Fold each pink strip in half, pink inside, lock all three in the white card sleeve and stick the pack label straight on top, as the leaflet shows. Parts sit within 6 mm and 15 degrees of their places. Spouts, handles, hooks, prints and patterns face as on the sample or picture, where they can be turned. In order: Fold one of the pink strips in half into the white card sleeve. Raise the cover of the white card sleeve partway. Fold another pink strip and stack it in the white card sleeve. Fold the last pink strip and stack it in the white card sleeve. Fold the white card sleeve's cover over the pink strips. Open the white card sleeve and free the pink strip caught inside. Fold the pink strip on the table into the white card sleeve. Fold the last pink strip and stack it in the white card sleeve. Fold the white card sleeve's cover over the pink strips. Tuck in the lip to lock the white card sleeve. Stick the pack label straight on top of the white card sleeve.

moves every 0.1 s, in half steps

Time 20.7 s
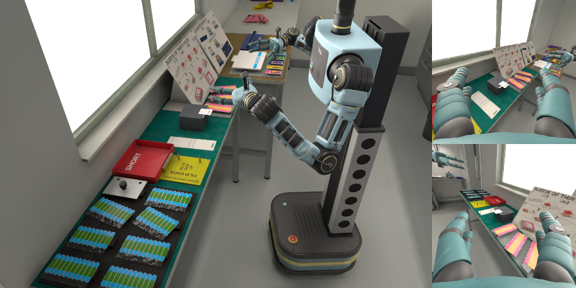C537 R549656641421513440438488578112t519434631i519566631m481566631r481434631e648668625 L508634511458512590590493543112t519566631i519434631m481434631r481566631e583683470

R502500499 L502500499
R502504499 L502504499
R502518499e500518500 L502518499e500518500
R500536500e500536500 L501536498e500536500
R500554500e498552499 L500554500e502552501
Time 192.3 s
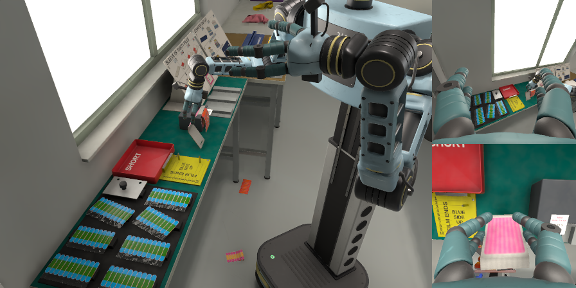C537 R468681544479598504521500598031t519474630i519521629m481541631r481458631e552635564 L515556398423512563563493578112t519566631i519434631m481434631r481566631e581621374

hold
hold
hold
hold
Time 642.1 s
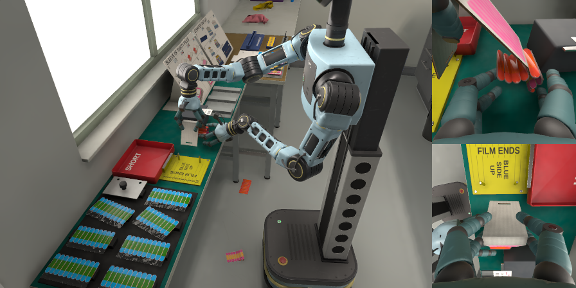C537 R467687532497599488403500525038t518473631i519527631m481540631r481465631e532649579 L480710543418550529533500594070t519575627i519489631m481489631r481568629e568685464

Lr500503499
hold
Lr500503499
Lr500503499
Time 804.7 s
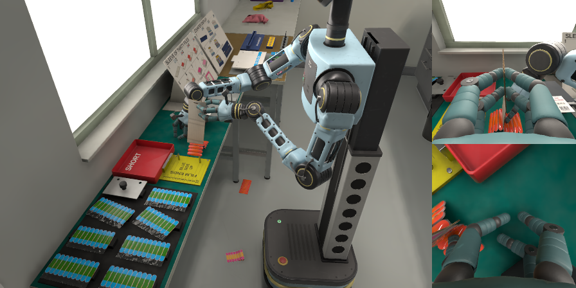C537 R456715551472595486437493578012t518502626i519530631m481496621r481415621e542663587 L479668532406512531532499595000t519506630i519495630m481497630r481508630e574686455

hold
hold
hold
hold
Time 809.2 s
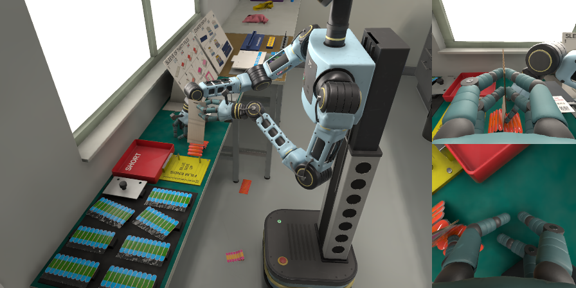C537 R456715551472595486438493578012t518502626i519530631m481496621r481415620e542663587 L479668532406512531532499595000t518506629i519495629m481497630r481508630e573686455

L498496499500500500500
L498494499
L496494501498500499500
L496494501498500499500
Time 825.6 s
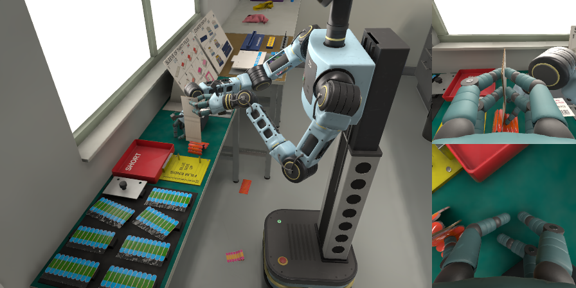C537 R456715551472595486437493578012t518502626i519530631m481496621r481411617e542663587 L473665534409527531532500595000t519506629i519495629m481496630r481507629e563684461

L500494500
hold
hold
L501498498
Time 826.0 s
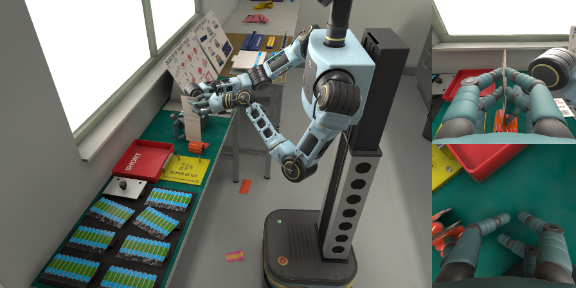C537 R456715551472595486437493577012t518502626i519530631m481496621r481411617e542663587 L473664534409527531532500595000t519506629i519495629m481496630r481507629e563684462

hold
hold
hold
hold
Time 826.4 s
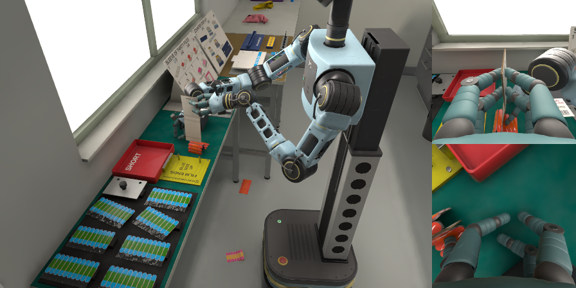C537 R456715551472595486437492577012t518502626i519530631m481496621r481411617e542663587 L473664534409527531532500595000t519506629i519495629m481496630r481507629e563684461

hold
hold
hold
hold
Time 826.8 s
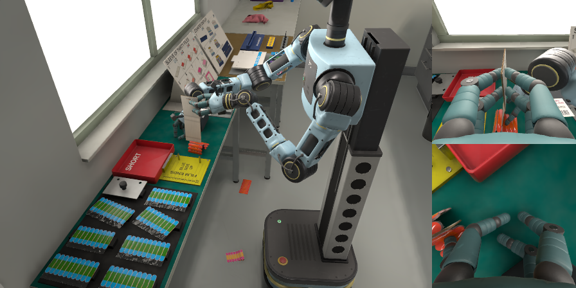C537 R456715551472595486437492578012t518502626i519530631m481496621r481411617e542663587 L473664534409527531532500595000t519506629i519495629m481496630r481507629e563684462

R500514500
hold
hold
hold
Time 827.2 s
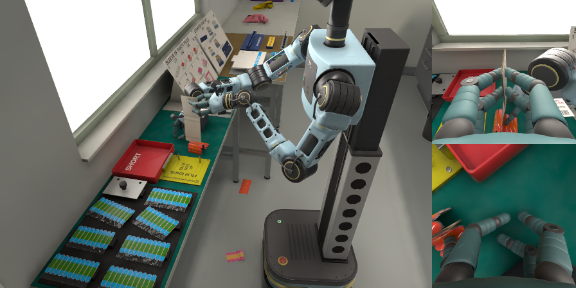C537 R456715551472595486437492578012t518502626i519530631m481496621r481411617e542663587 L473664534409527531532500595000t519506629i519495629m481496630r481507629e563684462

Lt499474483r500461468
hold
hold
hold
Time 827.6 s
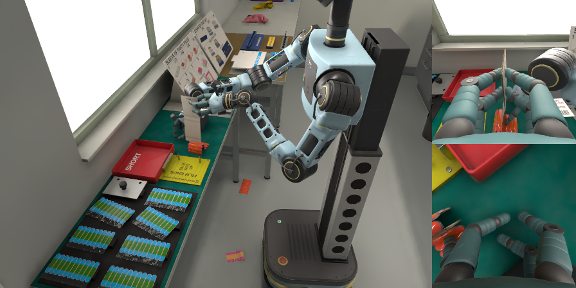C537 R456715551472595487437492578012t518502626i519530631m481496621r481411617e542663587 L473664534409527531532500595000t519506629i519495629m481496630r481507629e563684462

hold
hold
hold
hold
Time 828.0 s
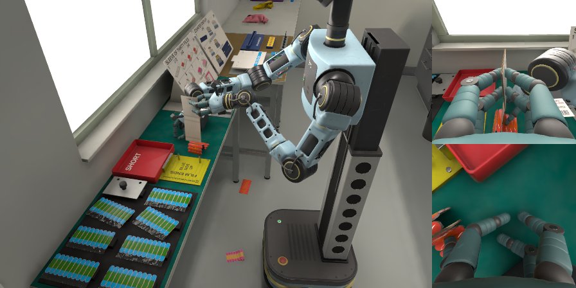C537 R456715551472595487437492578012t518502626i519530631m481496621r481411617e542663587 L473664534409527531532500595000t519506629i519495629m481496630r481507629e563684462

hold
hold
hold
hold
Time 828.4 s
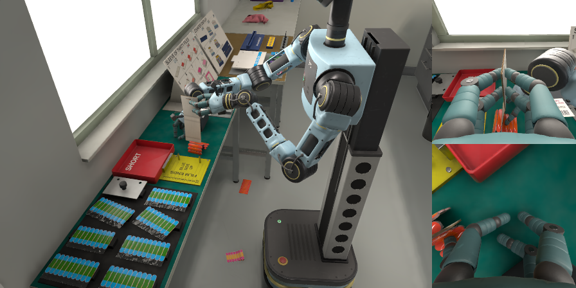C537 R456715551472595487438492578012t518502626i519530631m481496621r481411617e542663587 L473664534409527531532500595000t519506629i519495629m481496630r481507629e563684462

Lm500536469
hold
hold
hold
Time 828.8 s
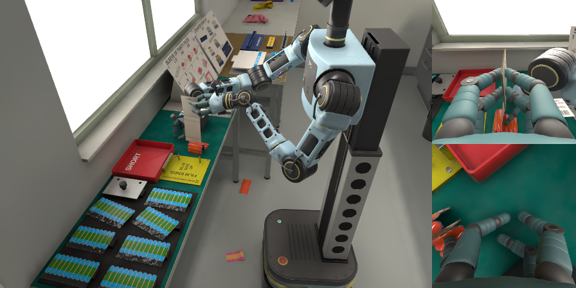C537 R456715551472595487438492578012t518502626i519530631m481496621r481411617e542663587 L473664534409527531532500595000t519506629i519495629m481496630r481507629e563684462

hold
hold
hold
hold
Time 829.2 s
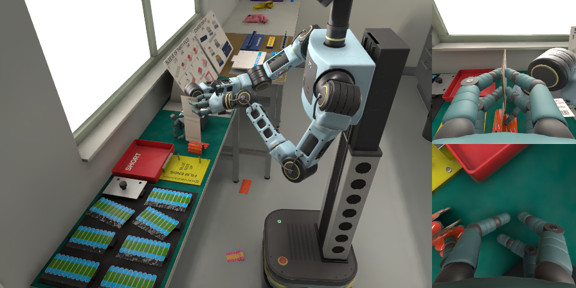C537 R456715551472595487438492578012t518502626i519530631m481496621r481411617e542663587 L473664534409527531532500595000t519506629i519495629m481496630r481507629e563684462

hold
hold
hold
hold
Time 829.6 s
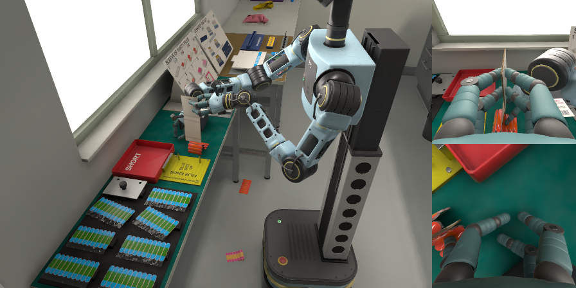C537 R456715551471595487438492578012t518502626i519530631m481496621r481411617e542663587 L473664534409527531532500595000t519506629i519495629m481496630r481507629e563684462

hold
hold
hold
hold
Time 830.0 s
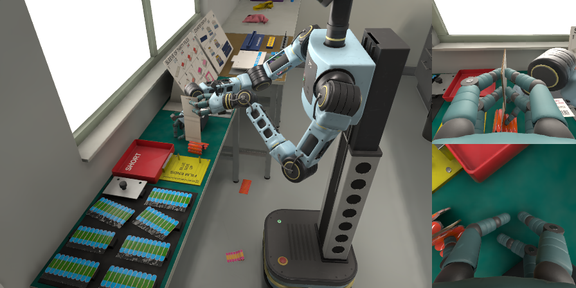C537 R456715551471595487438492578012t518502626i519530631m481496621r481411617e542663587 L473664534409527531532500595000t519506629i519495629m481496630r481507629e563684462

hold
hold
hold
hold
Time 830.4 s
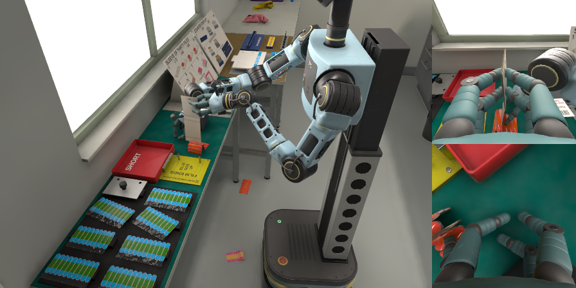C537 R456715551471595487438492578012t518502626i519530631m481496621r481411617e542663587 L473664534409527531532500595000t519506629i519495629m481496630r481507629e563684462

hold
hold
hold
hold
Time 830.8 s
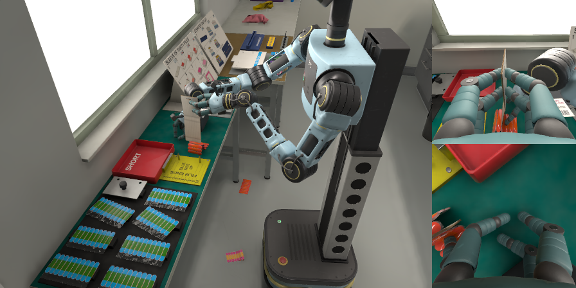C537 R456715551471595487438492578012t518502626i519530631m481496621r481411617e542663587 L473664534409527531532500595000t519506629i519495629m481496630r481507629e563684462

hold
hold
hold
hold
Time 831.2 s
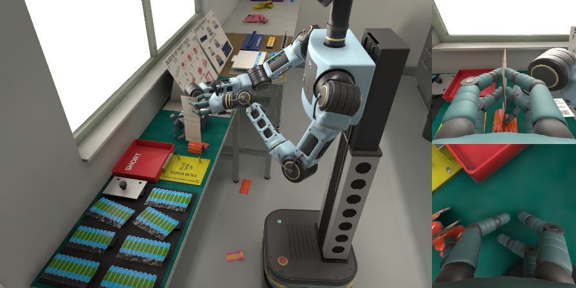C537 R456715551471595487438492578012t518502626i519530631m481496621r481411617e542663587 L473664534409527531532500595000t519506629i519495629m481496630r481507629e563684462

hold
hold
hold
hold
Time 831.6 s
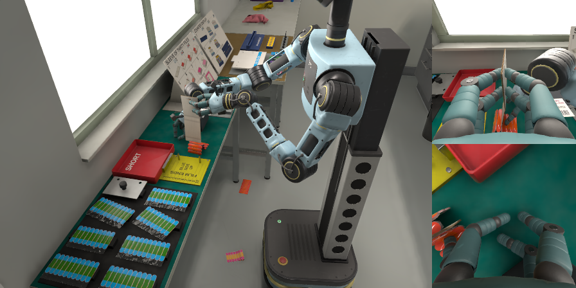C537 R456715551471595487438492578012t518502626i519530631m481496621r481411617e542663587 L473664534409527531532500595000t519506629i519495629m481496630r481507629e563684462

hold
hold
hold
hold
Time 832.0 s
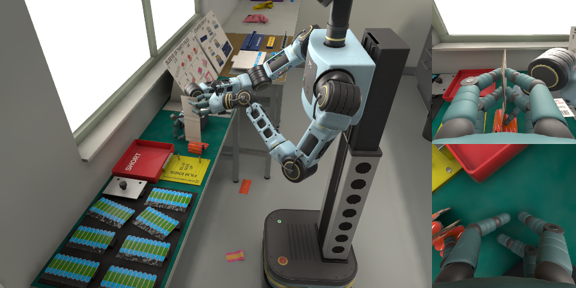C537 R456715551471595487438492578012t518502626i519530631m481496621r481411617e542663587 L473664534409527531532500595000t519506629i519495629m481496630r481507629e563684462

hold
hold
L502498501501500502500
hold
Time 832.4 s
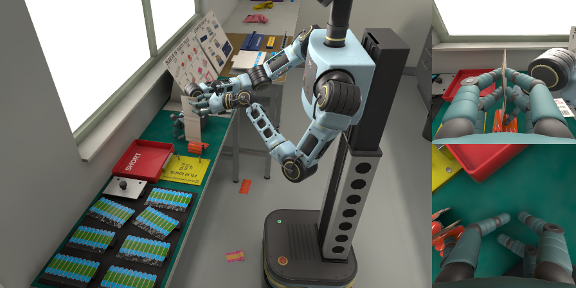C537 R456715551471595487438492578012t518502626i519530631m481496621r481411617e542663587 L473664534409527531532500595000t519506629i519495629m481496630r481507629e563684462

L501500498
L501500498
L501500498501500502500
L500500500
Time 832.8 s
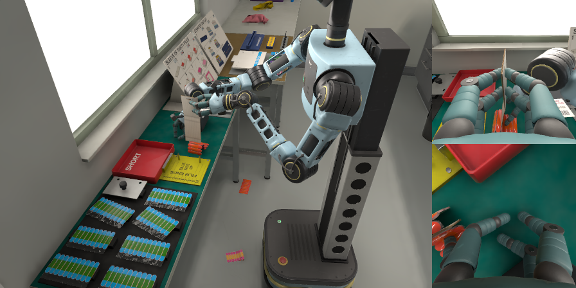C537 R456715551471595487438492578012t518502626i519530631m481496621r481411617e542663587 L473664534408526531532500595000t519506629i519495630m481496630r481507629e564684461

hold
L500500500501498502500
L500500500501498504500
hold
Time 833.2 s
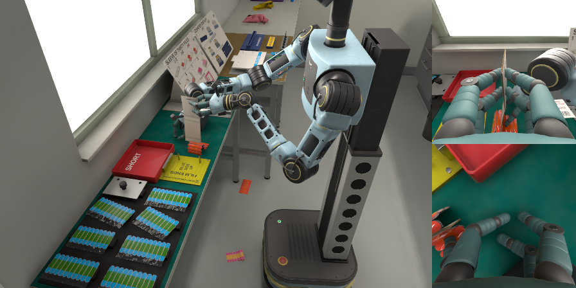C537 R456715550471595487438492578012t518502626i519530631m481496621r481411617e542663587 L473665534408524531532500595000t519506629i519495630m481496630r481507629e564684461

hold
L500502500501500502500
hold
L500502500501500504500
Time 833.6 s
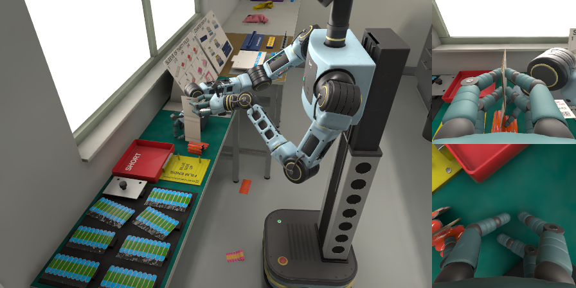C537 R456715550471595487438492578012t518502626i519530631m481496621r481411617e542663586 L473665534408524531532500595000t519506629i519495630m481496630r481507629e564684461

hold
hold
L498498499501500502500
hold
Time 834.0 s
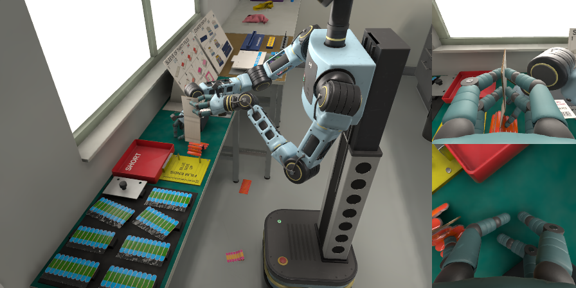C537 R456715550471595487438492578012t518502626i519530631m481496621r481411617e542663586 L473665534408523531532500595000t519506629i519495630m481496630r481507629e565684461

hold
L500500500
Lt500474483i500539463m499537468r499462469
hold
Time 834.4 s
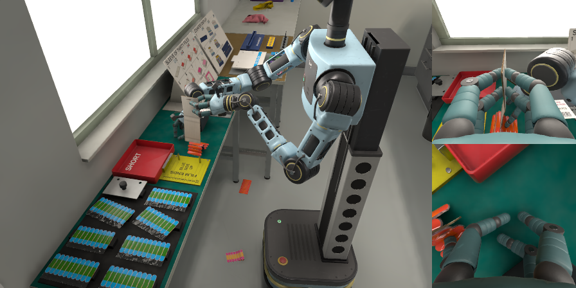C537 R456715550471595487438492578012t518502626i519530631m481496621r481411617e542663586 L473665534408523531532500595000t519506629i519495630m481496630r481507629e565684461

hold
hold
hold
hold
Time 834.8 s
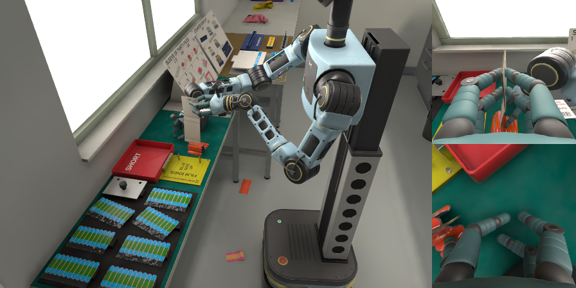C537 R456715551471595487438492578012t518502626i519530631m481496621r481411617e542663586 L473665534408523531532500595000t519506629i519495629m481496630r481507629e565684461

hold
hold
hold
hold
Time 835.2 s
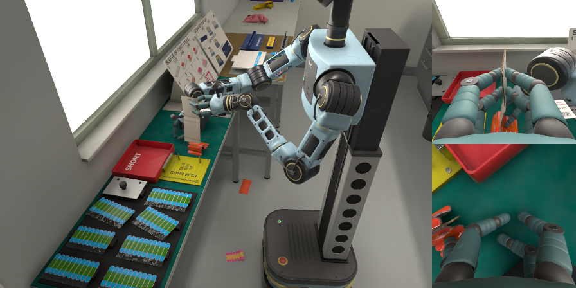C537 R456715551471595487438492578012t518502626i519530631m481496621r481411617e542663586 L473665534408523531532500595000t519506629i519495629m481496630r481507629e565684461

hold
hold
hold
hold
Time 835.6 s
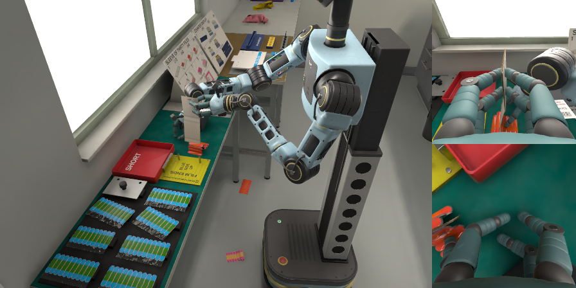C537 R456715551471595487438492578012t518502626i519530631m481496621r481411617e542663586 L473665534408523531532500595000t519506629i519495629m481496630r481507629e565684461

hold
hold
hold
hold
hold
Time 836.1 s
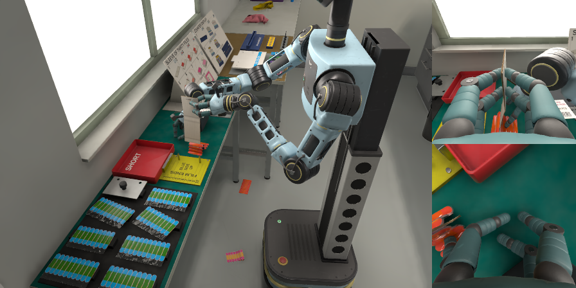C537 R456715550471595487438492578012t518502626i519530631m481496621r481411617e542663586 L473665534408523531532500595000t519506629i519495630m481496630r481507629e565684461

L500498500503500505500
hold
L500500500
hold
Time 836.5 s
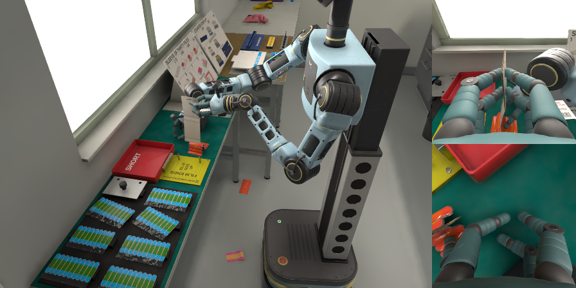C537 R456715551471595487438492578012t518502626i519530631m481496621r481411617e542663586 L473665534408522531532500595000t519506629i519495630m481496630r481507629e565684461

L498500499501500504500
hold
L498500499503500505500
hold
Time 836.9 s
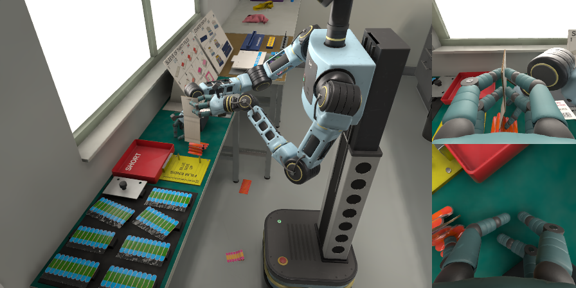C537 R456715551471595487438492578012t518502626i519530631m481496621r481411617e542663586 L473665534407521531532500595000t519506629i519495630m481496630r481507629e565684460

L498500499502498507500
hold
L500500500502500507500
hold
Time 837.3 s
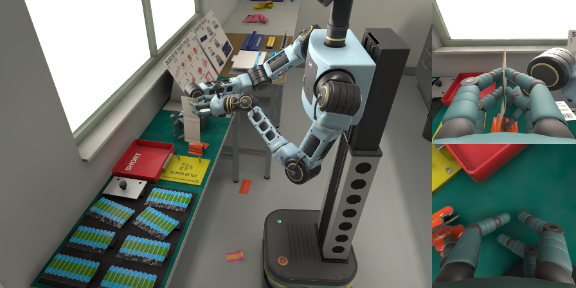C537 R456715551471595487438492578012t518502626i519530631m481496621r481411617e542663586 L473665534407520531532500595000t519506630i519495630m481496630r481507629e566685460

L498500499
L498500499502500507500
hold
hold
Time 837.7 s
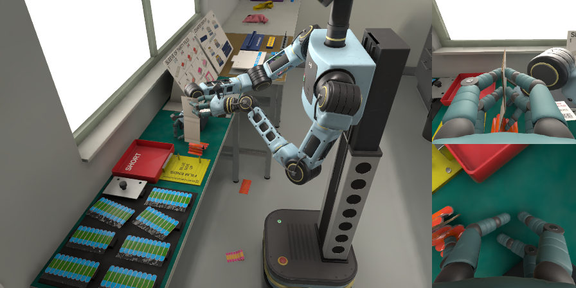C537 R456715550471595487438492578012t518502626i519530631m481496621r481411617e542663586 L473665534407519532532500595000t519506630i519495630m481496630r481507629e566685460

L498498499
hold
hold
hold
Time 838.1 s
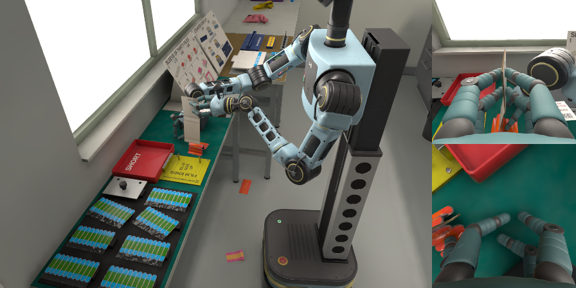C537 R456715550471595487438492578012t518502626i519530631m481496621r481411617e542663586 L473665534407519532532500595000t519506630i519495630m481496630r481507629e566685460

hold
hold
hold
hold
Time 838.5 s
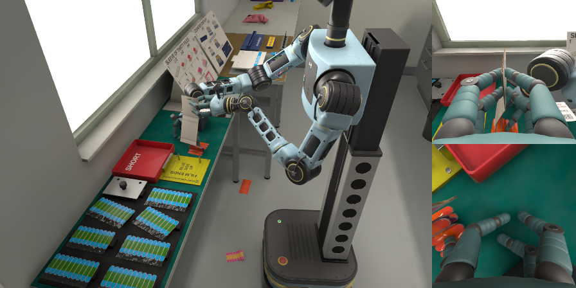C537 R456715550471595487438492578012t518502626i519530631m481496621r481411617e542663586 L473665534407518532532500595000t519506629i519495629m481496630r481507629e566685460

hold
hold
hold
hold
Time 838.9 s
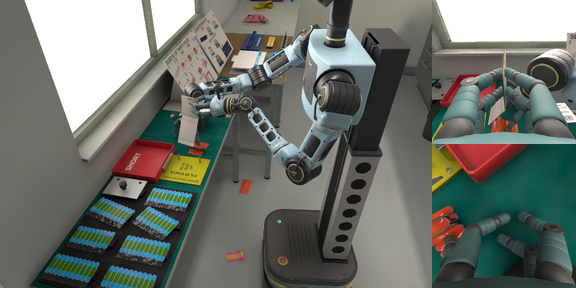C537 R456715550471595487438492578012t518502626i519530631m481496621r481411617e542663586 L473665534407517532532500595000t519506629i519495629m481496630r481507629e566685460

R501506502 L503498497
R502500501 L507496496
R502492501 L510494495
R502488501 L512494493
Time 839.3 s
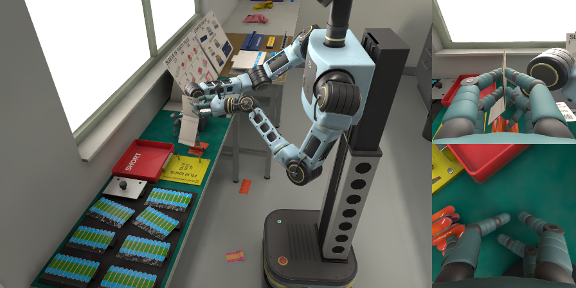C537 R456714550471595488438491578012t518502626i519530631m481496621r481414620e543663587 L473664533407517532532500595000t519506629i519495629m481496630r481507629e567685459

R501484502 L512494493
R501480502 L512494493
R501476504 L512494493
R498472506 L514492494
